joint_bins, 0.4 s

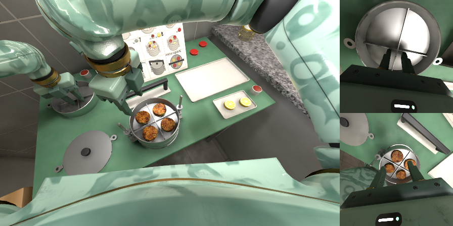R joints 111 -2 -85 102 138 -112 73, 341 84 167, 0 0 -100, 93 -36 0, 58. L joints 106 68 -110 105 115 -90 85, 465 378 22, 0 0 -100, 37 -93 0, 29. Torso joints 270. Base. Camera 158 -5 435, 46 -4 -89, -8 -100 0

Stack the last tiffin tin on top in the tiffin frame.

130 128 129 127 131 127 128 135 127 128 128 128 127 129 128 0 128 128 128 128
